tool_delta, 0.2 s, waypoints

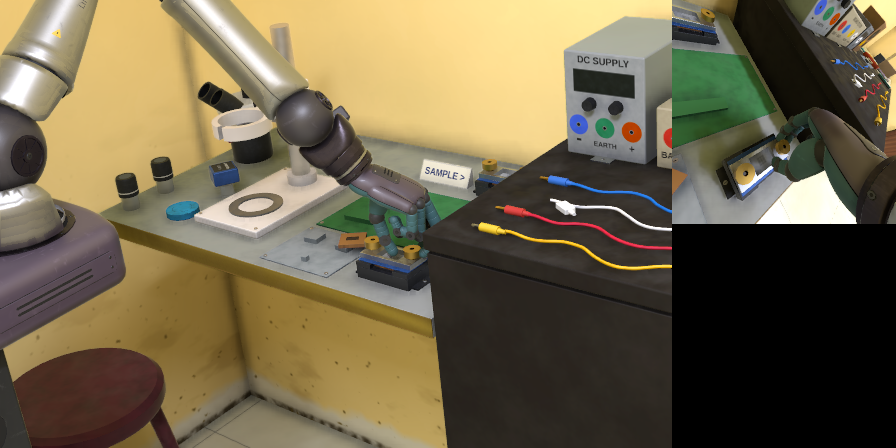R 11 692 1410, 0 100 0, 99 0 -14, 27, tips 15 27 124, 24 67 125, 7 71 126, -10 40 66, -22 39 59. Camera 742, -5 41 91, 99 13 0

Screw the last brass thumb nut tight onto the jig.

R473507500500500500497t500500500i500499500m499494499r500500499l500500500
